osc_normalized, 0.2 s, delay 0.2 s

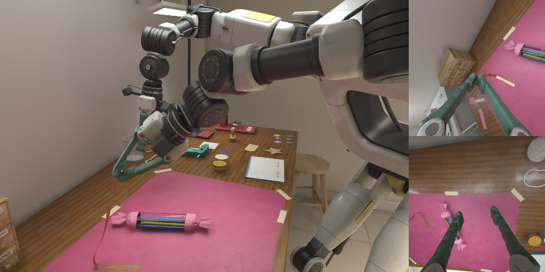R 610 -409 933, 15 0 -99, -63 -77 -10, 70. L 755 -118 989, 63 -40 -67, -67 15 -72, 1. Camera 870 501 1296, -43 -83 -34, -89 45 2

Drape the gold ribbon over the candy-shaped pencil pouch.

[0.000, 0.000, 0.000, 0.000, 0.000, 0.000, -0.13, -0.198, -0.112, -0.183, -0.035, 0.038, -0.016, 1.00]
